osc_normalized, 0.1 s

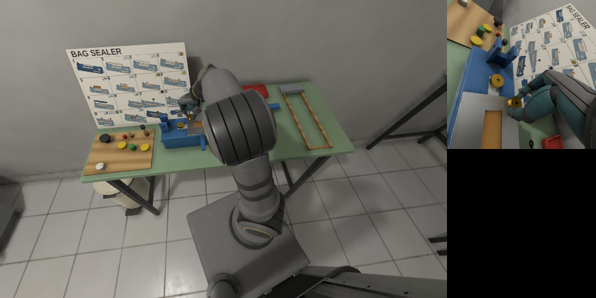R 493 46 876, -1 -1 -100, 80 59 -1, 11, tips 13 22 104, 13 53 106, 6 38 53. Base. Head -25 57. Camera 3 129 1374, 49 -23 -84, -42 -91 0

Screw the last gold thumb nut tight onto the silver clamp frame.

[-0.003, -0.004, -0.004, -0.002, 0.001, -0.287, 1.00, 0.000, 0.000, 0.000, 0.000, 0.000, 0.000, 0.000, 0.000, 0.000, 0.000, 0.000, 0.000, 0.000, 0.000]
